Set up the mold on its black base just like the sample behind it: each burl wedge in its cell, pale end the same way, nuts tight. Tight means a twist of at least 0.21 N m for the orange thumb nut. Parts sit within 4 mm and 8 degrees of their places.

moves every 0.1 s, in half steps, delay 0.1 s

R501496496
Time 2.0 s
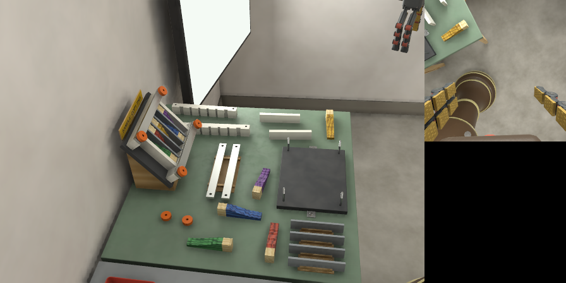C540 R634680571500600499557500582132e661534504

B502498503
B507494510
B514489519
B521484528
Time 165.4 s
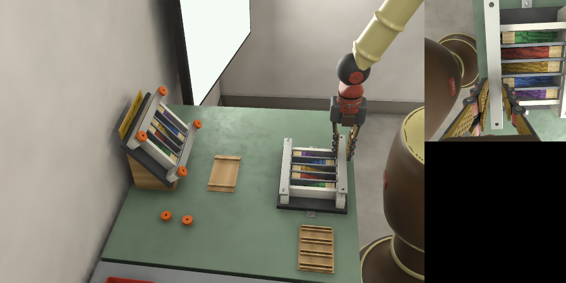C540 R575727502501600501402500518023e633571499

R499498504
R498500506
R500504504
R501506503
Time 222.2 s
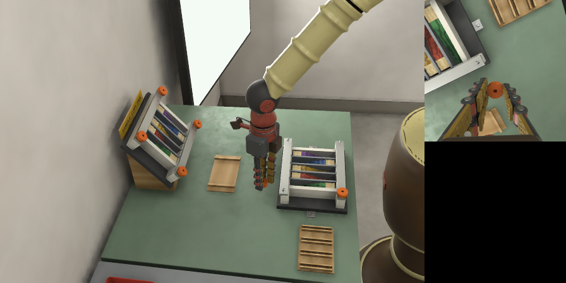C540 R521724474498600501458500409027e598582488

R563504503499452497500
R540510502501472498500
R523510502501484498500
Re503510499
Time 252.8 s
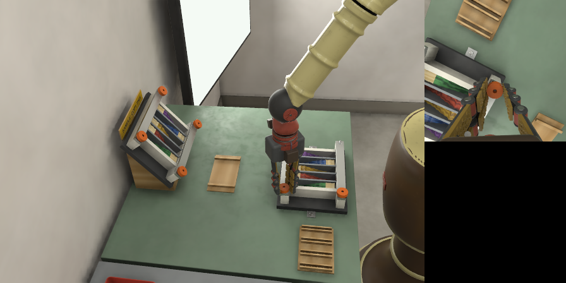C540 R529732475500600501406501466027e599584488

R501496503500592500500
R503496503500614500500
R503496503500616500500
R504496501500614500500
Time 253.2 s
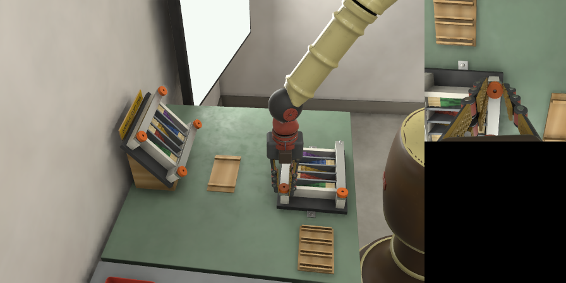C540 R529732475501600500404501529027e599584488

R504496501500614500500
R504496501500614500500
R504498501500616500500
R504498501500616500500
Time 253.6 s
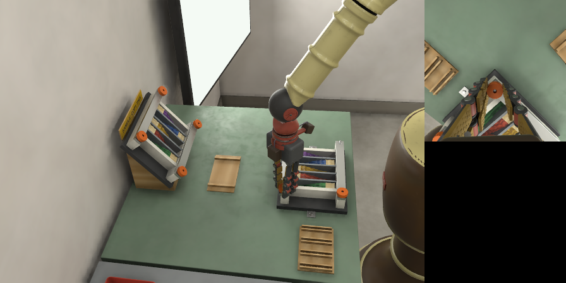C540 R530732476501600500457501590027e599584488

R504498501500614500500
R502498501500614500500
R502498501500610500500
R502498501500586500500
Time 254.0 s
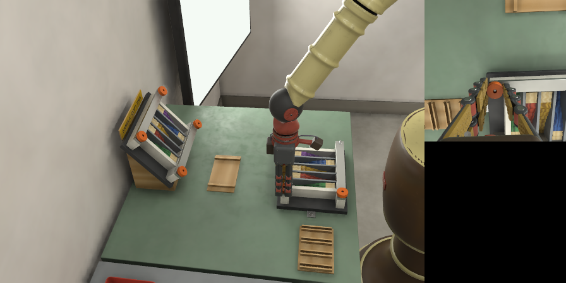C540 R531732475500600499537501593027e599584488

R502496501500492500500
hold
hold
hold
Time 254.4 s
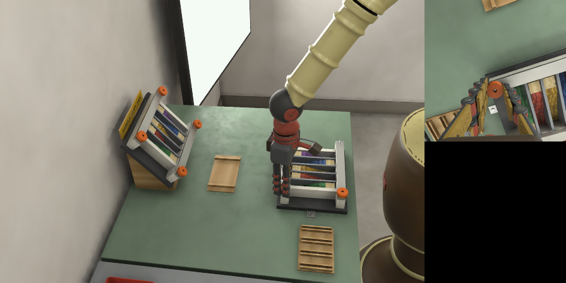C540 R531732475500600500543500590027e599584488

hold
R499496502499546502500
R499496504499596502500
R499496504500620500500
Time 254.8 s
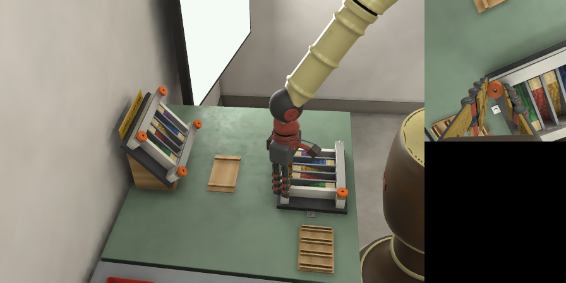C540 R531732475500600499560500580027e599584488

R500496506500616500500
R500496504500576500500
hold
hold
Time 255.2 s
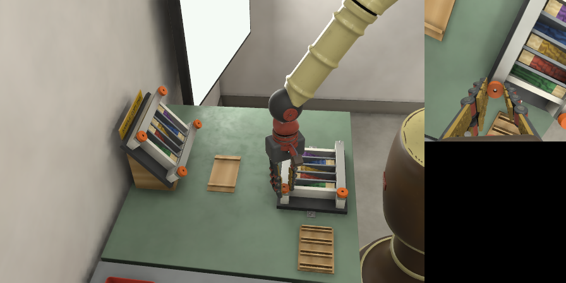C540 R531732475500600499596500528028e599584488

hold
R502496501500500500500
hold
hold
hold
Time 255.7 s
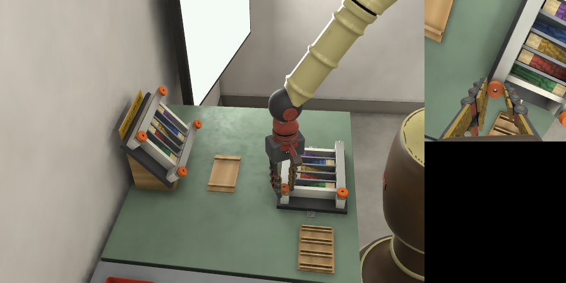C540 R531732475500600499596500528028e599584488

R502496501
hold
hold
hold
R502496501500500500515
R502496501500500500509
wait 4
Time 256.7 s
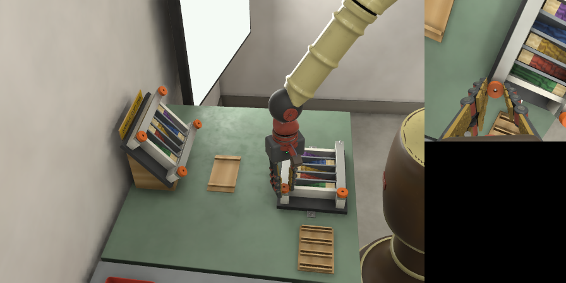C540 R531732475500600499596500528031e599584488

hold
hold
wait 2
R504498501500502500500
R503498503501504503500
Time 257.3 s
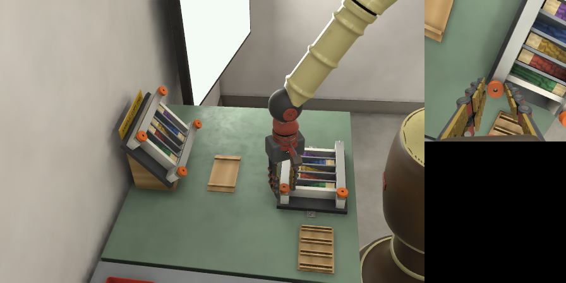C540 R531732474500600499596500528037e599584488

R503496503
hold
hold
R502496501500500500512
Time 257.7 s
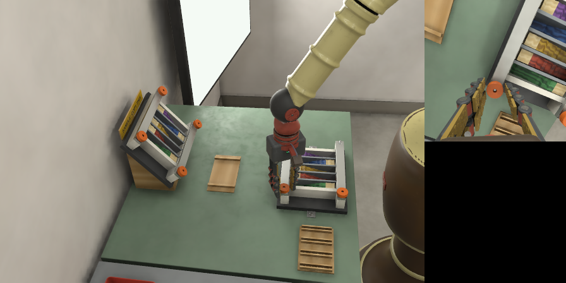C540 R531732475499600499596501526037e600584488

R501484503
R502468507500498500500
R493448523502490501500
R480440546504482501500
R462452577506474502500
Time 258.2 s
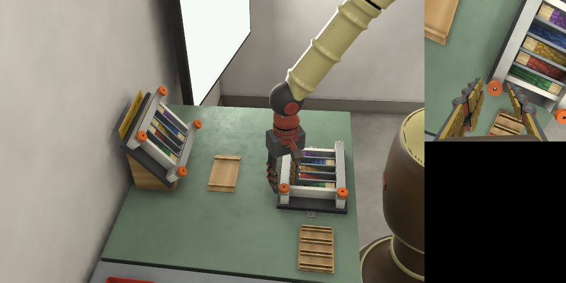C540 R530725478499600500595501531049e604580490

R449474605508468501500
R442492617509464504500
R437498619510464506500
R441500614510464506500
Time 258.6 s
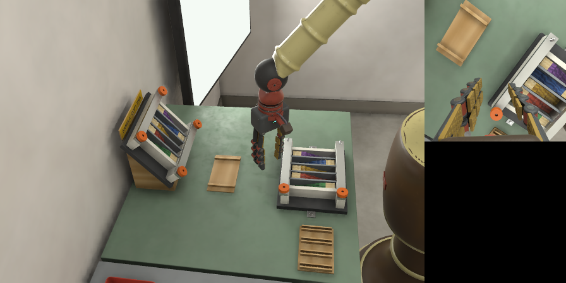C540 R518720499496600504585501552049e599582498

R440496612510464506500
R437498613510464508500
R434500616508464507500
R436502617507464509500
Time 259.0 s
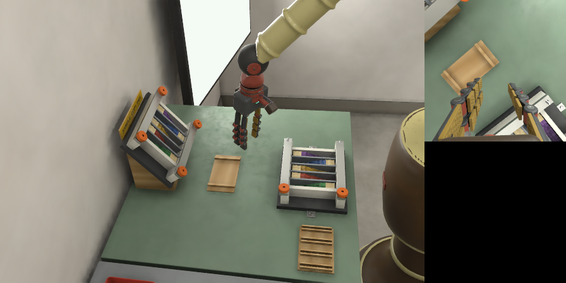C540 R505720523490599508569501573049e592586507

R438502616507464509500
R440498616507464509500
R438494616506464511500
R435494612506462511500
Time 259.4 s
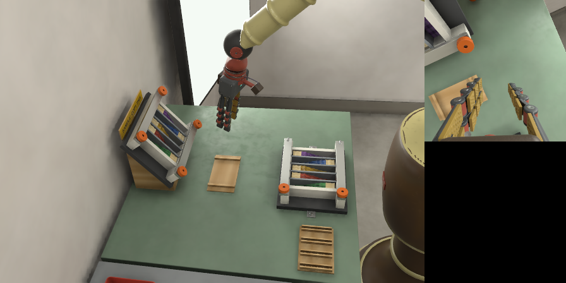C540 R491721547483598508548501588049e585592519

R431494608506464511500
R425496600505466510500
R418496591503470510500
R403500574503480508500
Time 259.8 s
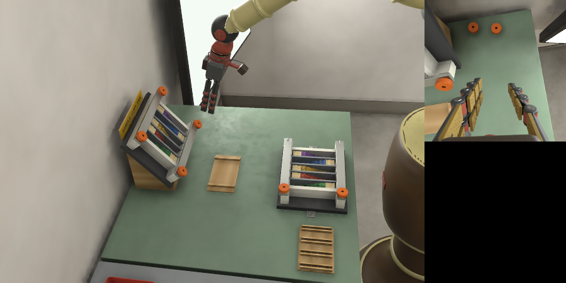C540 R475720569475597505524501597049e577603531

R389502556502492505500
R386512525
R390520503
R411540492
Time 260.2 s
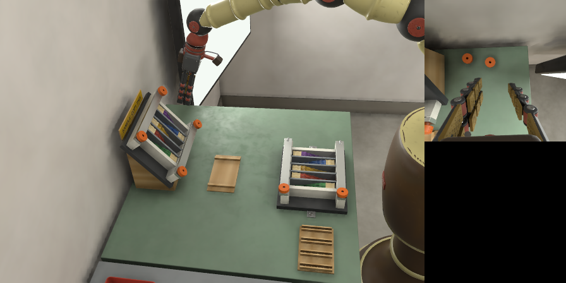C540 R452722578474596504517501598049e562624536

R441564497
R471568497
R490546498
R500516496
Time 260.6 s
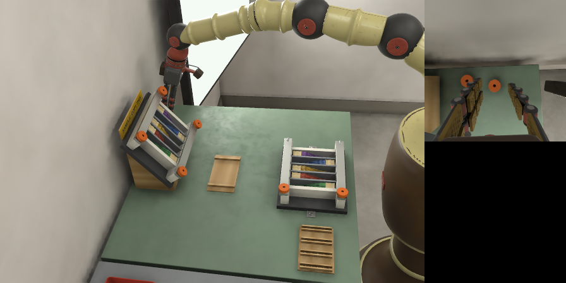C540 R441734578473596504518501598049e555640537

R506504496
R503498497
hold
hold
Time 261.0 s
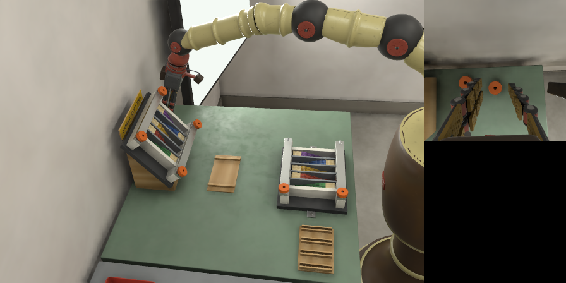C540 R441736578472596505518500598049e555639537

hold
hold
R504494495
hold
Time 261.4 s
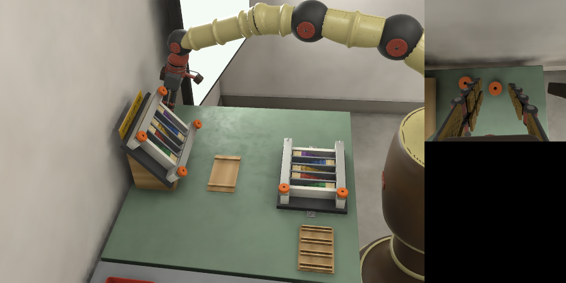C540 R441736578472596504518501598049e555639537

hold
hold
R507510498
R511520500
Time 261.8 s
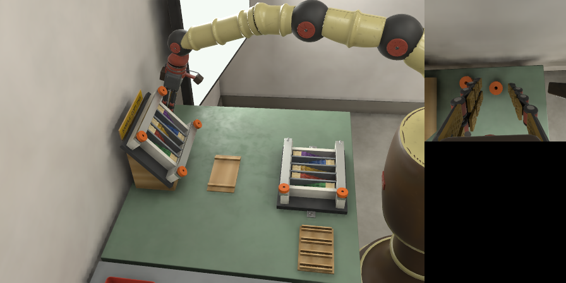C540 R441736578472596505518500598049e555639537

R510530502
R506530502
R506526500
R504516500
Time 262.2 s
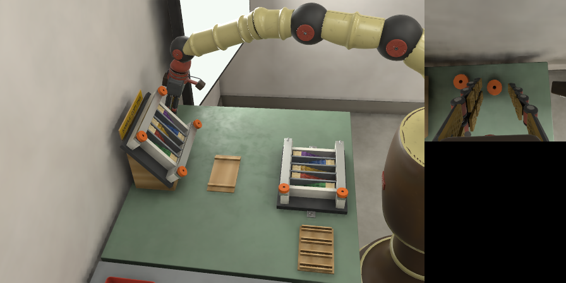C540 R442743578472596504518501598049e555642537

R504504500
hold
hold
R503498497500498500469
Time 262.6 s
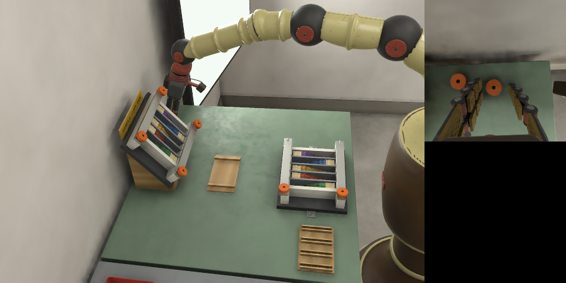C540 R442744578472596504518501598049e555643537

hold
hold
hold
hold
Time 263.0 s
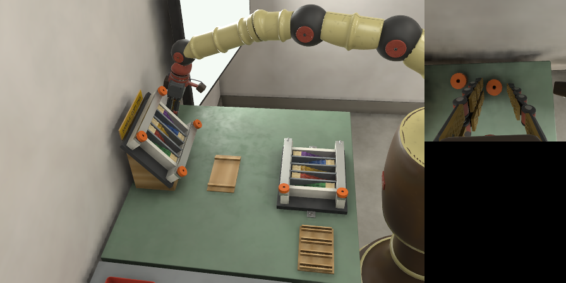C540 R442745578472596504517501599037e555643537

hold
hold
hold
hold
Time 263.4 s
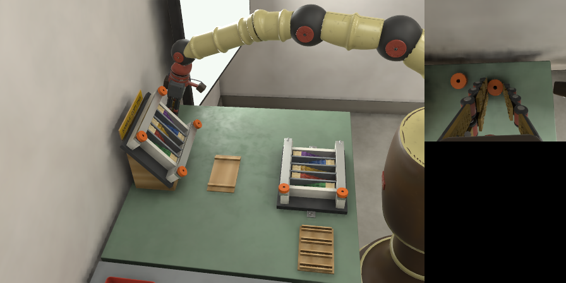C540 R442745578472596504517501599028e555643537

hold
hold
hold
R504480500499498502500
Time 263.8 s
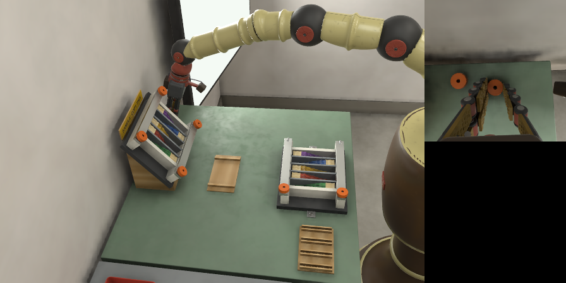C540 R442745578472596504517501599027e555643537

R507460498499492502500
R519428495500480500500
R535410486500466500500
R561412474500458500500
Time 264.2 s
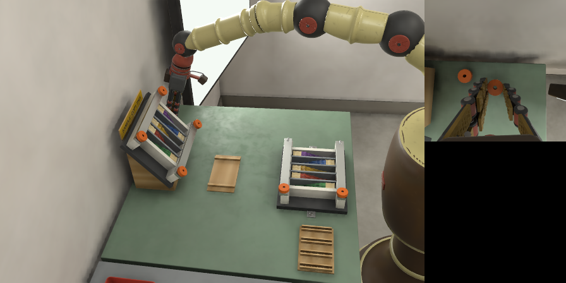C540 R446733577471596501503500600027e559632537

R586430465500456500500
R606458457499454497500
R615480452499450497500
R618496449499448497500
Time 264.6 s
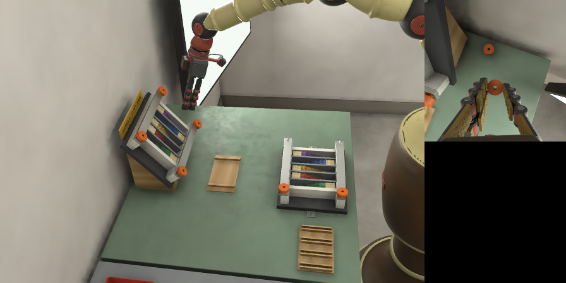C540 R463723570471596493475500597027e569614536

R621500448499448497500
R623498447499450497500
R627496448499450497500
R626494450500448496500
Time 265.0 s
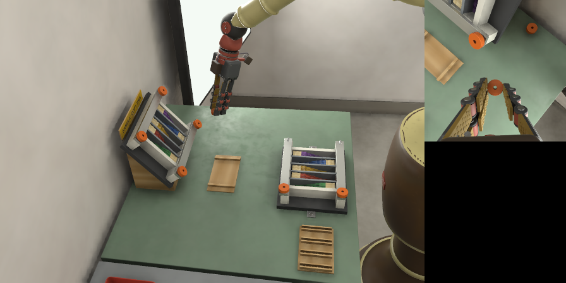C540 R491723558476596483438499579027e587597531

R626494450500448496500
R623494449499448497500
R623496449499448497500
R624498449499448497500
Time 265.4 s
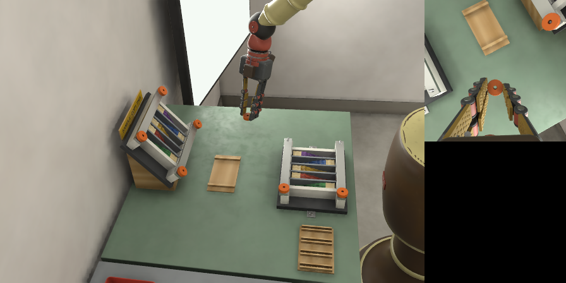C540 R516722548485596476414499551027e599588527

R626500450499450497500
R626500450499450497500
R624500449499448497500
R624500451499448497500
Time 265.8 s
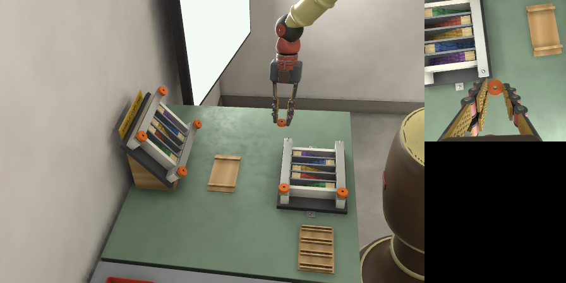C540 R542723538494596472401499517027e612582522

R623500453500448496500
R619502452500450496500
R614502449499452497500
R596504456499460497500
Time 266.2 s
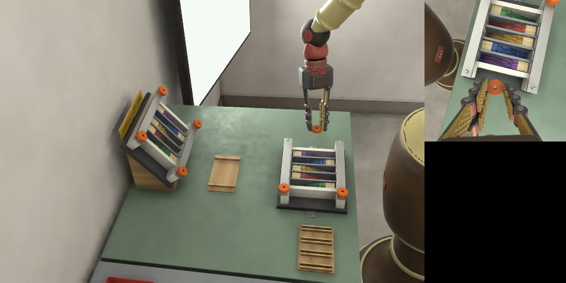C540 R566724527505596472402500482027e623577515

R574506469499470497500
R547508484499482497500
R526508493501488498500
R512506496
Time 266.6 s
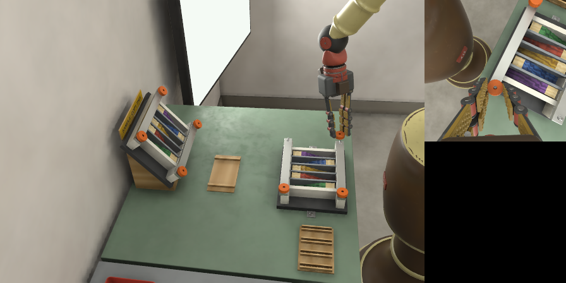C540 R577726523510596473406501466027e627576512

R505500498500498500500
hold
hold
hold
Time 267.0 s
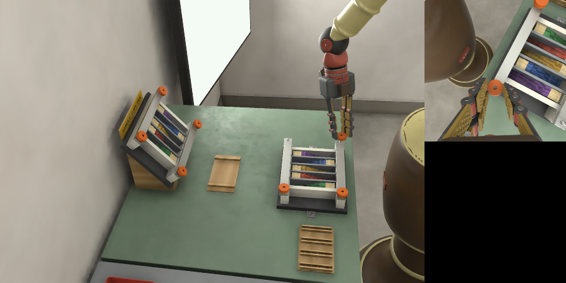C540 R578726523511596473406501466027e627576512

hold
hold
R501498503
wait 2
R500498500
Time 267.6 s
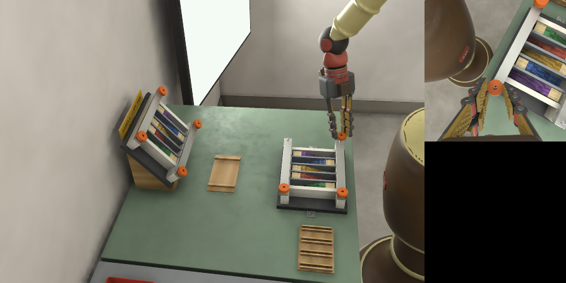C540 R578726523511596473406501466027e627576512

hold
hold
R501498498
R501500498
R501504498
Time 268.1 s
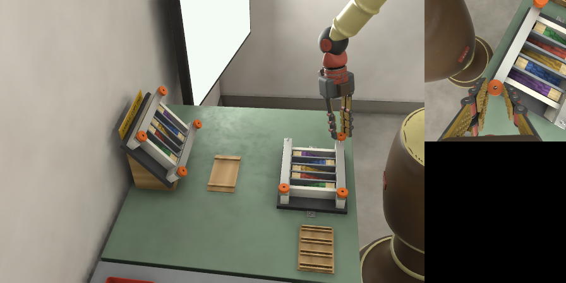C540 R577726523511596473406501466027e627576512

R501506498
R503508499
R504510500
R504510500
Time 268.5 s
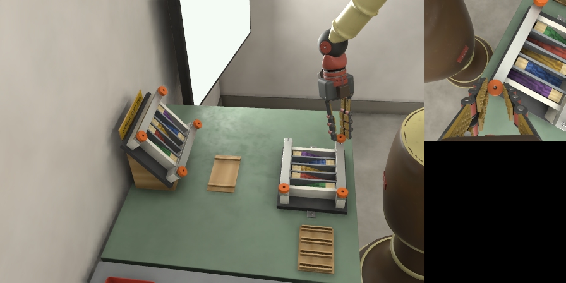C540 R577728522511596473406501466027e625577513

R503508499
hold
hold
R503498499
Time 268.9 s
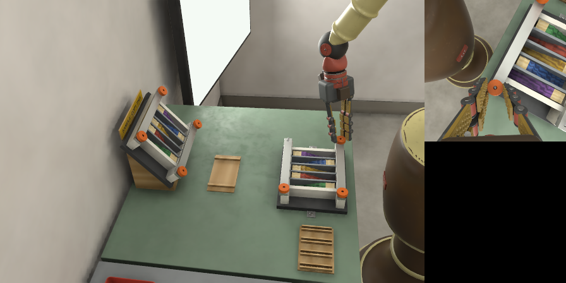C540 R577729522510596473406500466027e625578514

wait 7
R502498501500500500515
R502498501500500500510
hold
hold
hold
hold
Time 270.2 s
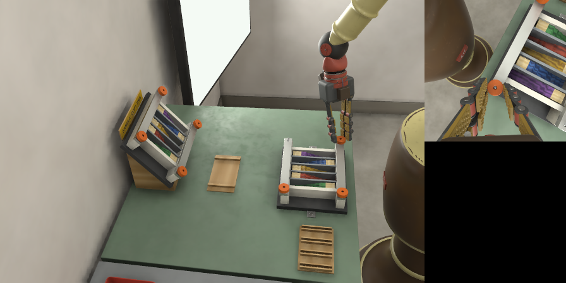C540 R577730523510596473406500466035e625578514

hold
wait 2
R501498498509500504500
R501498498519500507500
R504498495524500509500
